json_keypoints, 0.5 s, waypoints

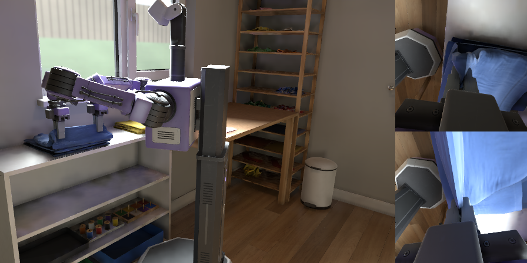R 433 -47 863, 0 0 -100, 89 -46 0, 8. L 527 109 864, 0 0 -100, 89 -46 0, 11. Base. Camera -284 1275 1243, 18 -95 -25, -98 -19 3
{"right": {"points": [433.2, -46.9, 983.4, 420.7, -40.2, 863.4, 445.9, -53.2, 863.4]}, "left": {"points": [526.7, 109.4, 984.3, 540.9, 102.1, 864.4, 513.4, 116.3, 864.2]}, "base": [0.0, 0.0, 0.000]}

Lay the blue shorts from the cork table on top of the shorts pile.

{"right": {"points": [432.4, -47.9, 982.0, 411.9, -37.3, 862.0, 453.2, -58.1, 862.0]}, "left": {"points": [526.3, 109.5, 983.1, 546.6, 99.5, 863.0, 505.8, 120.6, 863.1]}}
